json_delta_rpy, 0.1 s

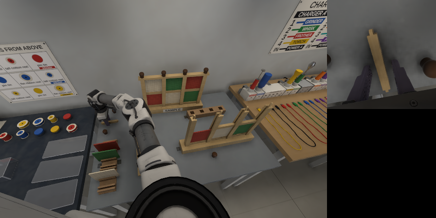R 674 508 738, -1 0 -100, -90 -43 1, 36. Base. Head 14 48. Camera 247 19 1454, 65 16 -74, 24 -97 0

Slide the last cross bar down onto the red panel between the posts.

{"arm": {"grip": 0.00}}
